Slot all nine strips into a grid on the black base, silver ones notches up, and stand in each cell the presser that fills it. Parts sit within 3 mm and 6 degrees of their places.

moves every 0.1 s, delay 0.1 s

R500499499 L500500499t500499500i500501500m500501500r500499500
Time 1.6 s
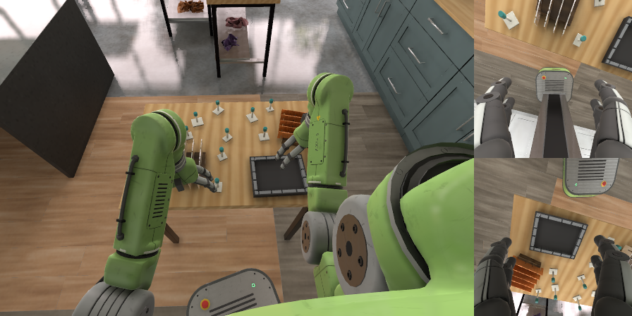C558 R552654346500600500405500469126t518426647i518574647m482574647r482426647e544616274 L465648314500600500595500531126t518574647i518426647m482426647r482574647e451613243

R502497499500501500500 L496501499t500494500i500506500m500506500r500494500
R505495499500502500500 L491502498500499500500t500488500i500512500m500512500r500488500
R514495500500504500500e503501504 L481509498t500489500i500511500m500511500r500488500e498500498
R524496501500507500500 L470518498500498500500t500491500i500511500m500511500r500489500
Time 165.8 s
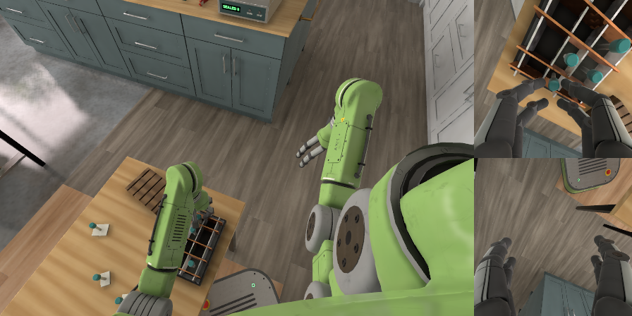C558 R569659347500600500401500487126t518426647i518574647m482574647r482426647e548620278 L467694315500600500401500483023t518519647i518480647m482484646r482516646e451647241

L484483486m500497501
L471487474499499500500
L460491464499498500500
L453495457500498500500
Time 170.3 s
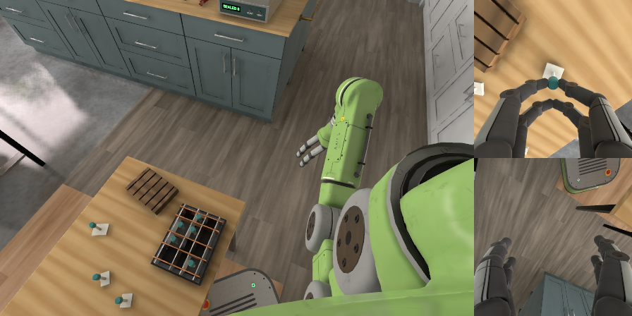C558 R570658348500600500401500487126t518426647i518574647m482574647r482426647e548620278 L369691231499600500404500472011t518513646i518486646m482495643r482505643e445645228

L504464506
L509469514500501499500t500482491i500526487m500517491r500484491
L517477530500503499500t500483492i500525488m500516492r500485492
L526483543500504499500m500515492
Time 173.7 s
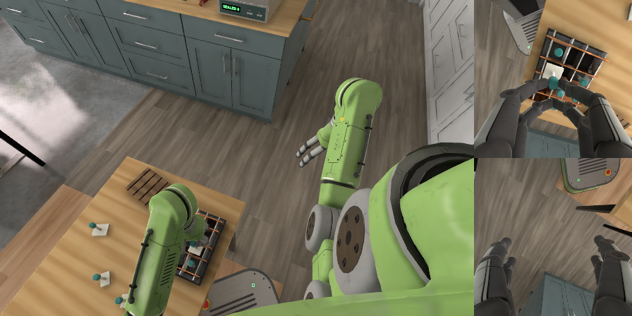C558 R569659348500600500401500487126t518426647i518574647m482574647r482426647e548621278 L468678290500600499400500505012t518513646i518486646m482495643r482506643e446643222

L501511499
L500510499
L499508499
L500506499
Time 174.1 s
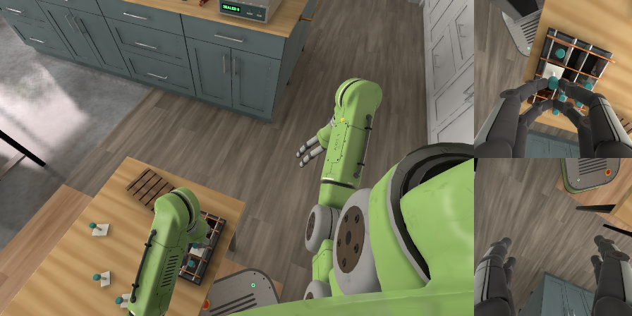C558 R569659348500600500401500487126t518426647i518574647m482574647r482426647e548621278 L468683290500600499400500506012t518513646i518486646m482495643r482506643e446644221

L500506499
L500505498
L499503499
hold
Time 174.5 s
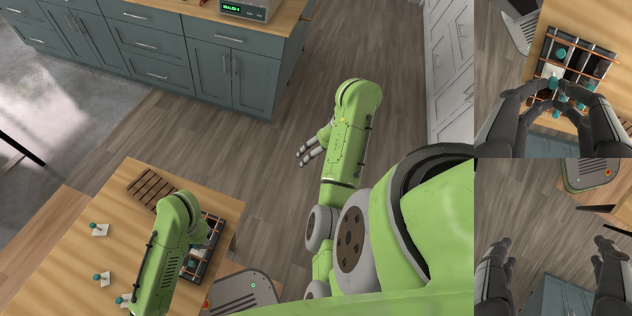C558 R569659348500600500401500487126t518426647i518574647m482574647r482426647e548621278 L468685290500600500400500506012t518513646i518486646m482495643r482506643e446645220

hold
hold
L500505498
L500512498
L500517499
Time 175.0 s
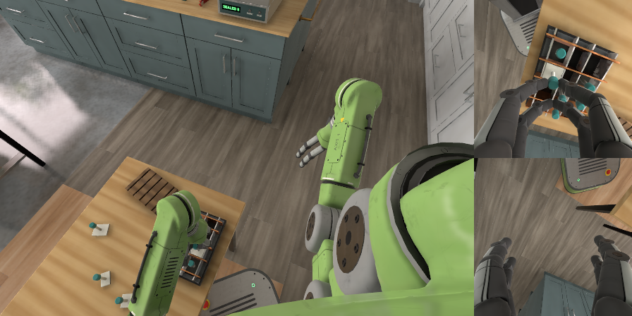C558 R569659348500600500401500487126t518426647i518574647m482574647r482426647e548621278 L468687290500600500400500506012t518513646i518486646m482495643r482506643e446645220

L500518499
L499516499
L499513499t500488495i500518493m500510495r500490495
L499507499t500496499i500506498m500504499r500497499
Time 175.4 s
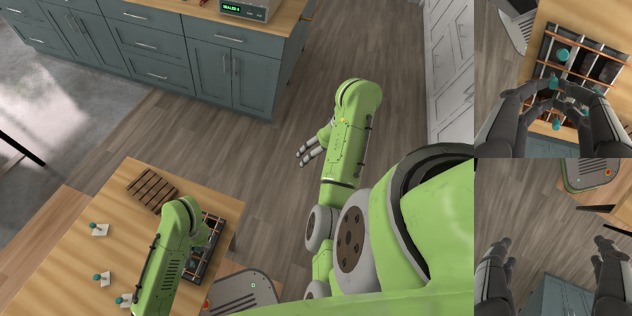C558 R569659348500600500401500487126t518426647i518574647m482574647r482426647e548621278 L468694290500600499400500506012t518514646i518486646m482495643r482506643e445647219

L500503499t500501500i500499500m500499500r500501500
Lt500501500i500499500m500499500r500501500
Lt500502500i500499500m500498500r500501500
Lt500502500i500498500m500498500r500502500
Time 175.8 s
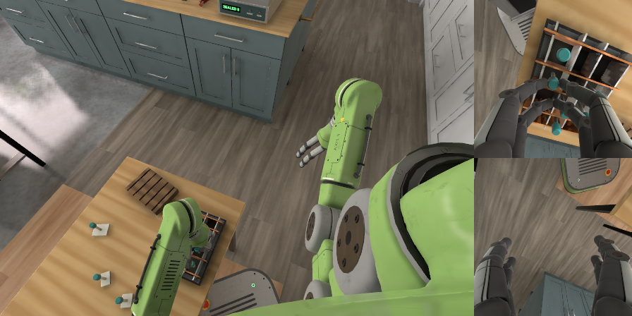C558 R569659348500600500401500487126t518426647i518574647m482574647r482426647e548621278 L468695290500600500400500506017t518516647i518484647m482492644r482508644e445647219

Lt500503500i500496500m500497500r500503500
hold
Li500499500m500493501r500506501
L500495499m500493502r500507502
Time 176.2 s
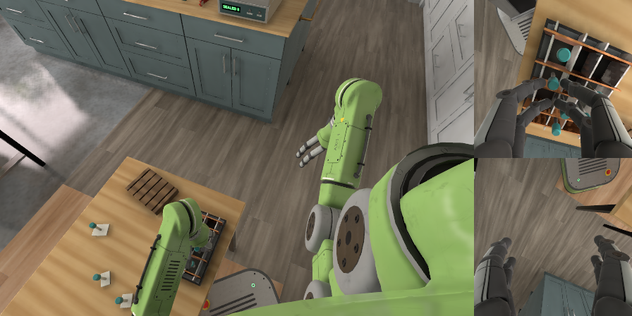C558 R569659348500600500401500487126t518426647i518574647m482574647r482426647e548621278 L468695290500600500400500506022t518519647i518481647m482489644r482511644e445647218

L499490499m500493502r500507502
L492485500t500502500i500499500m500494502r500506502
L482482503500501500500r500504501
L466485506500502500500r500503501
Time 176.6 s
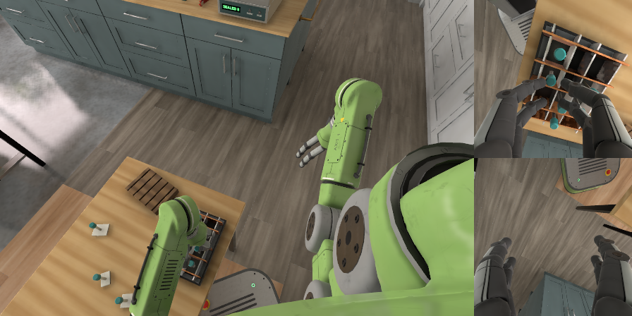C558 R569659348500600500401500487126t518426647i518574647m482574647r482426647e548621278 L465690291500600500400500506024t518520647i518480647m482481647r482519646e446646219

L452490509500503500500i500499500m500498500
L442494512500503501500
L439495512500503501500
L437497513500503501500
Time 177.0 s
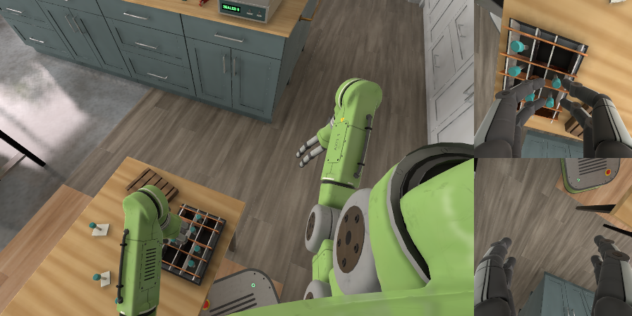C558 R569659348500600500401500487126t518426647i518574647m482574647r482426647e548621278 L444687296501600500401501510025t518521647i518480647m482480647r482520647e448645222

L437498513500503501500
L437499513500504501500
L438499512500504501500
L437500512501503502500
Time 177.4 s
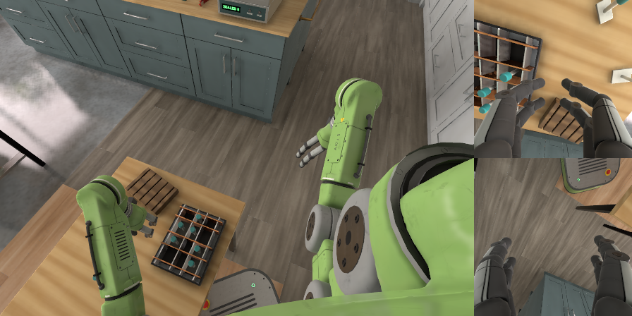C558 R569659348500600500401500487126t518426647i518574647m482574647r482426647e548621278 L415687302502600499401502516025t518521647i518480647m482479647r482520647e446643233

L437500513501503502500
L440501512500503501500
L444502511500503501500
L451503510500503502500
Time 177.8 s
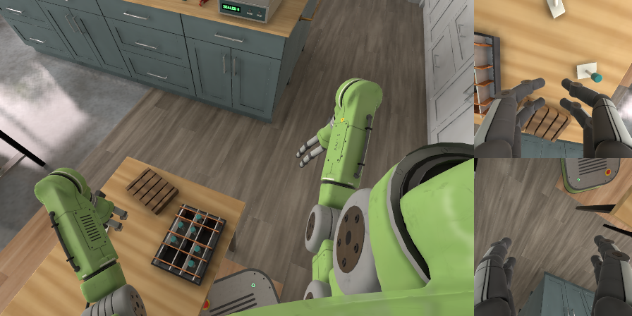C558 R570659347500600500401500487126t518426647i518574647m482574647r482426647e548621278 L392688307501600500402501520025t518521647i518480647m482479647r482520647e436641245

L458503509
L467504506501502501500
L474504505
L483505503
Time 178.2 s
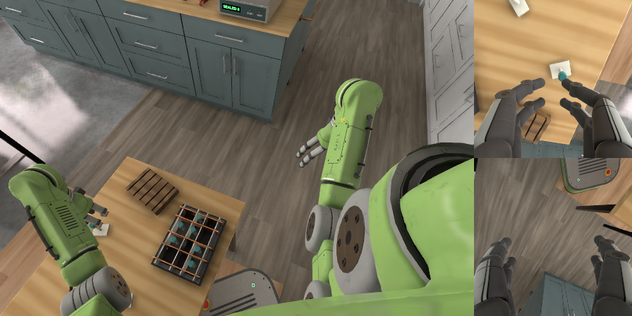C558 R570659347500600500401500487126t518426647i518574647m482574647r482426647e548621278 L380689310501600500402501522025t518521647i518480647m482479647r482520647e428639251

L490504502
L496503500
hold
hold
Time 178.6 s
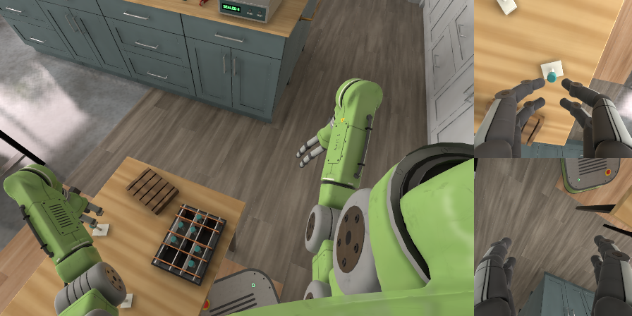C558 R570659347500600500401500487126t518426647i518574647m482574647r482426647e548621278 L377691310500600500402500522025t518521647i518480647m482479647r482520647e427639252

hold
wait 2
L501500500
hold
L501499500
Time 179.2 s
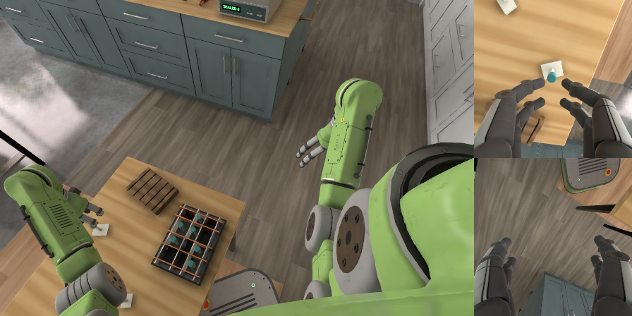C558 R570659347500600500401500487126t518426647i518574647m482574647r482426647e548621278 L377691311500600500402500522025t518521647i518480647m482479647r482520647e427639252

hold
hold
L501503498
L502508498
L502511498
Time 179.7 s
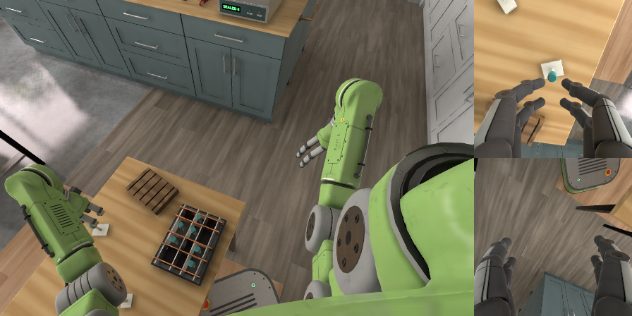C558 R570659347500600500401500487126t518426647i518574647m482574647r482426647e548621278 L378692311500600500402500522025t518521647i518480647m482479647r482520647e427639252

L501511499
L500510499
L500508499t500496500i500503500m500503500r500497500
L500505499t500494500i500505500m500505500r500495500
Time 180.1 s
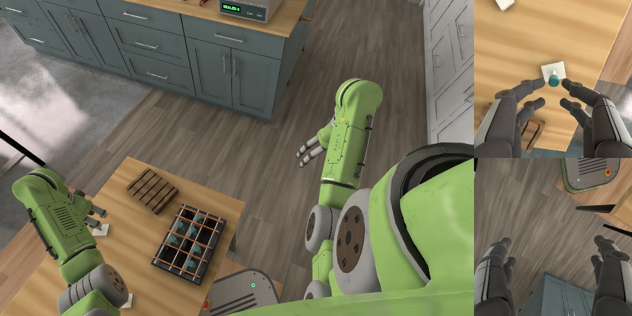C558 R570659347500600500401500487126t518426647i518574647m482574647r482426647e548621278 L378696310500600500402500522025t518521647i518480647m482479647r482520647e428640252

L500503499t500494500i500505500m500505500r500494500
Lt500494500i500505500m500505500r500494500
Li500505500m500505500
Lt500490495i500514494m500513494r500487494
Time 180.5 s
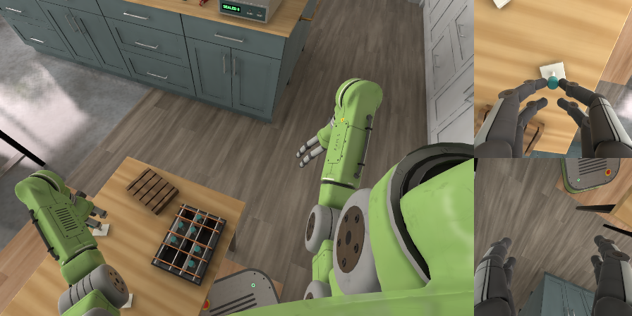C558 R570659347500600500401500487126t518426647i518574647m482574647r482426647e548621278 L378697310500600500402500522015t518514648i518484647m482486647r482513647e428640252

Lt500482490i500527486m500524487r500476487
L500499499t500483491i500525487m500520489r500480489
L500493499t500485493i500522489m500512494r500488493
L500485499t500484492i500525488m500515493r500485492
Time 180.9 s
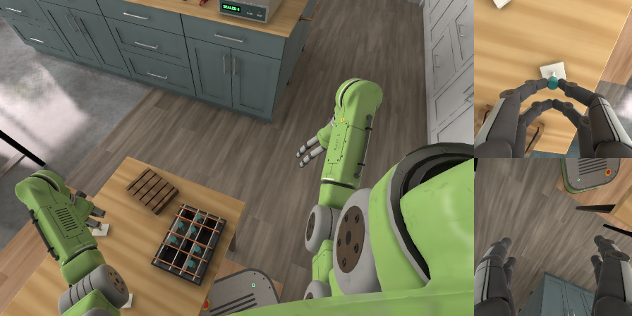C558 R570659347500600500401500487126t518426647i518574647m482574647r482426647e548621278 L378697310500600500402500522012t518513646i518485646m482494642r482505643e428640252

L501474500t500483492i500526487m500515492
L502465499500501500500m500516492r500484492
L506463499499504500500
L514467498499508500500
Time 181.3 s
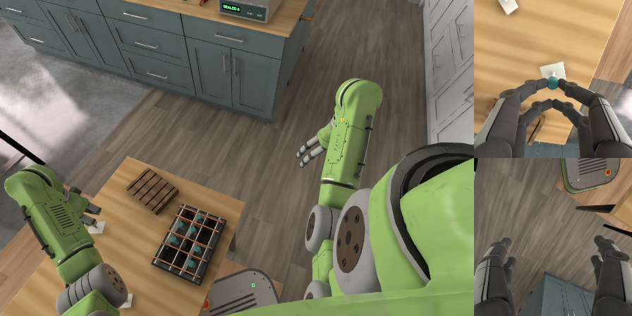C558 R570659347500600500401500487126t518426647i518574647m482574647r482426647e548621278 L378686310500600501403500523012t518513646i518486646m482494643r482505643e427638252

L529476495499516500500i500525487m500515492r500485491
L543483492500525499500
L556488490500532499500
L563490490499536499500
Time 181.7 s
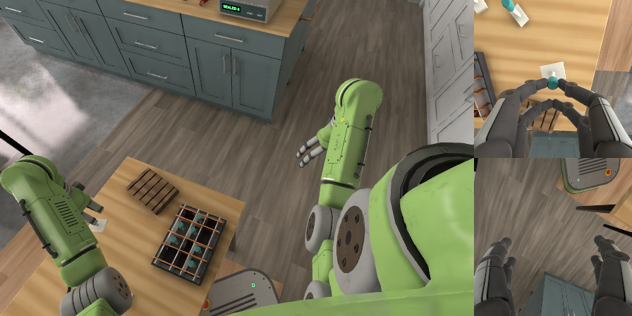C558 R570659347500600500401500487126t518426647i518574647m482574647r482426647e548621278 L394676308499600501415499552012t518513646i518486646m482494643r482505643e436637246

L566493489499537500500
L566494489499538500500
L566496489499538499500
L566497489499538498500
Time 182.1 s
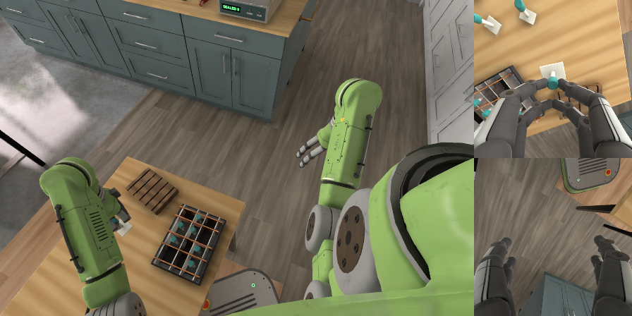C558 R569659347500600500401500487126t518426647i518574647m482574647r482426647e548621278 L417674304498600500447499585012t518513646i518486646m482494643r482505643e445635235

L566498489500538498500
L566499488500538499500
L563500488500537499500
L560500489499535499500
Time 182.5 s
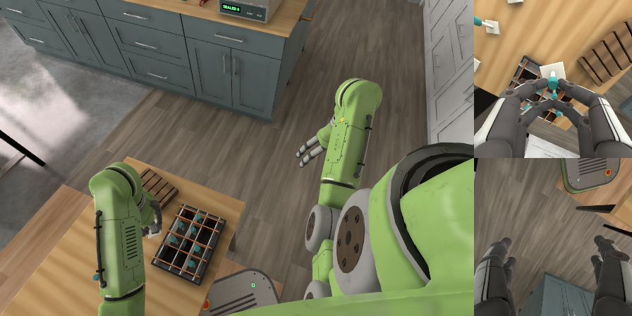C558 R569659348500600500401500487126t518426647i518574647m482574647r482426647e548621278 L447673299499600500503500600012t518513646i518486646m482494643r482505643e448634226

L555501491499532499500
L549502492500528499500
L541503492500524498500
L536504493500520498500
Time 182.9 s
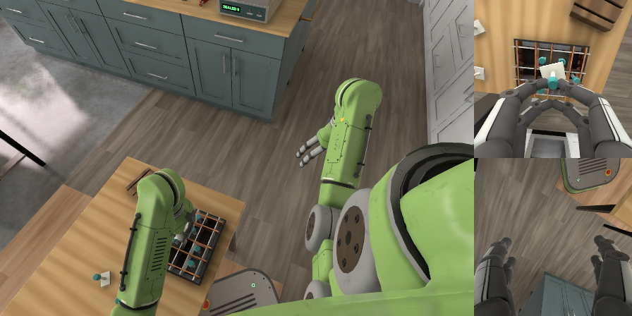C558 R569659348500600500401500487126t518426647i518574647m482574647r482426647e548621278 L467674296499600500542500591012t518513646i518486646m482494643r482505643e447634225

L528504494500516499500
L522505496500513499500
L512506497500508499500
L505506498
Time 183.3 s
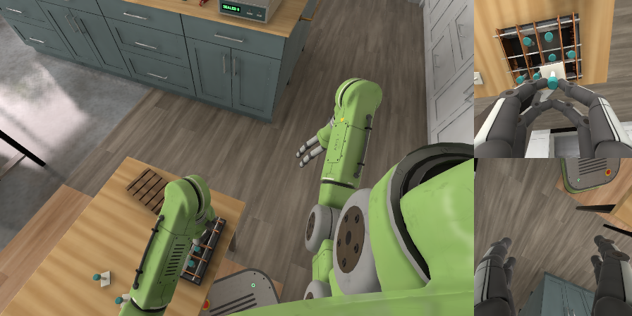C558 R569659348500600500401500487126t518426647i518574647m482574647r482426647e548621278 L476676295499600500558500582011t518513646i518486646m482494643r482505643e447635226

L501503498
L500501499
hold
hold
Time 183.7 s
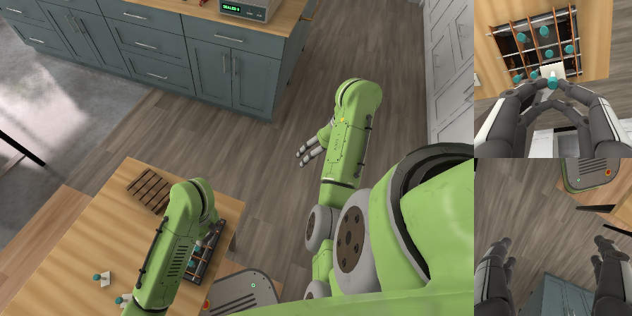C558 R569659348500600500401500487126t518426647i518574647m482574647r482426647e548621278 L476677295500600500558500582011t518513646i518486646m482494643r482505643e447635226

hold
hold
L499500498
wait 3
L500501499
L500504499500501500500
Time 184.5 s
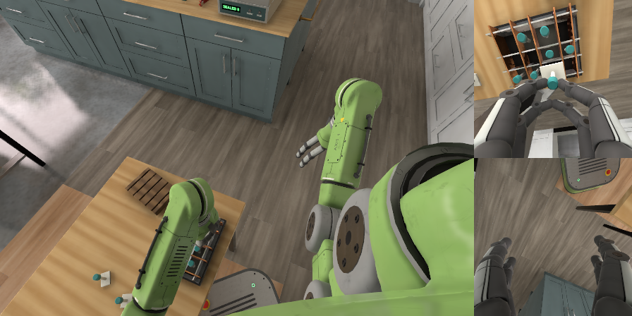C558 R569659348500600500401500487126t518426647i518574647m482574647r482426647e548621278 L476677294500600500558500582011t518513646i518486646m482494643r482505643e447635226

L500508499
L500510499
L500510499
L500510499
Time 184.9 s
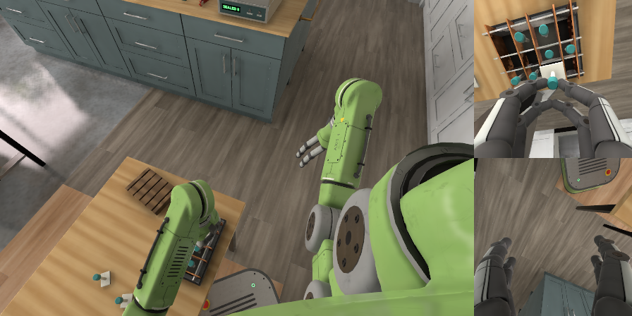C558 R569659348500600500401500487126t518426647i518574647m482574647r482426647e548621278 L476681294500600500558500581011t518513646i518486646m482494643r482505643e447637226

L500509498
L499507498
L499505499
L499505499
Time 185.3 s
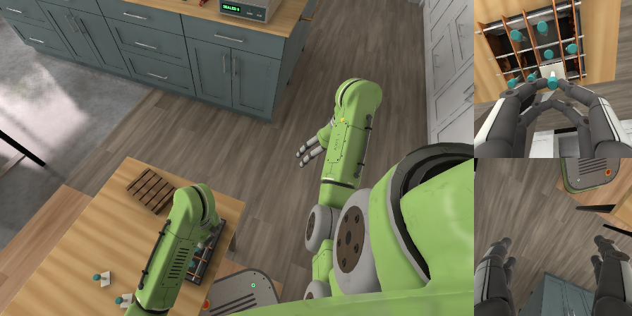C558 R569659348500600500401500487126t518426647i518574647m482574647r482426647e548621278 L476684294500600500558500581011t518513646i518486646m482494643r482505643e447638225

hold
hold
hold
L500506499
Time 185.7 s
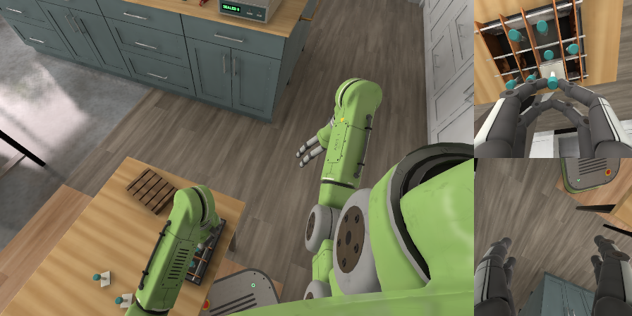C558 R569659348500600500401500487126t518426647i518574647m482574647r482426647e548621278 L476685294500600500558500581011t518513646i518486646m482494643r482505643e447639225

L500512499
L500517499
L499518499
L499516499
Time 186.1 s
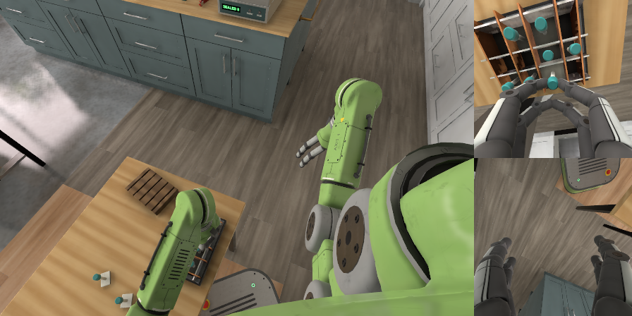C558 R569659348500600500401500487126t518426647i518574647m482574647r482426647e548621278 L476692294500600500558500581011t518513646i518486646m482494643r482505643e447640224

L500512499t500487494i500519491m500511494r500489494
L500507499t500496498i500507497m500504498r500496498
Lt500501500i500499500m500499500r500501500
L499500499t500501500i500499500m500499500r500501500
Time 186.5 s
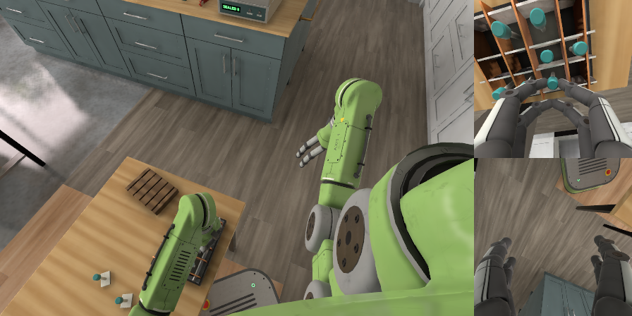C558 R569659348500600500401500487126t518426647i518574647m482574647r482426647e548621278 L476695294500600500559500581015t518515646i518484646m482493643r482506643e446641224

Lt500502500i500499500m500498500r500501500
Lt500502500i500498500m500498500r500502500
L500500499t500503500i500497500m500497500r500503500
L500499499m500498500
L500494499i500499500m500495502r500506502
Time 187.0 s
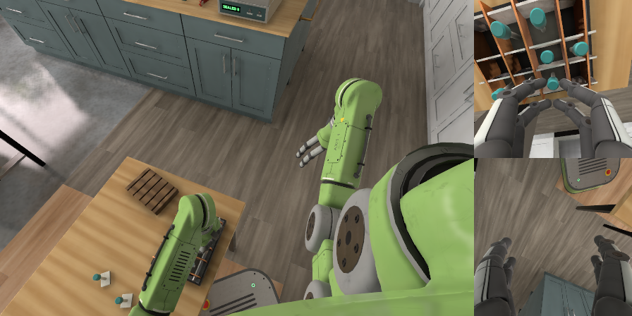C558 R569659348500600500401500487126t518426647i518574647m482574647r482426647e548621278 L476695294500600500558500581021t518518646i518481646m482490643r482510643e447641224

L498487499t500502500i500499500m500492502r500509502
L490481499t500502500i500499500m500492502r500509502
L478479499m500494502r500506502
L460481500r500504501
